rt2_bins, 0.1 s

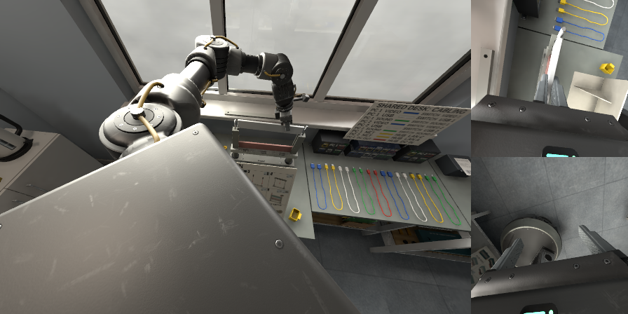R 59 -402 654, 0 0 -100, -71 -71 1, 110. L 607 351 1051, 26 -24 -94, -67 -74 0, 8. Base. Head 55 57. Camera 91 57 1606, 32 45 -83, 82 -58 0

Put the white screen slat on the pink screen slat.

0 128 128 128 128 128 128 0 128 128 126 128 128 128 254 128 128 128 128 128
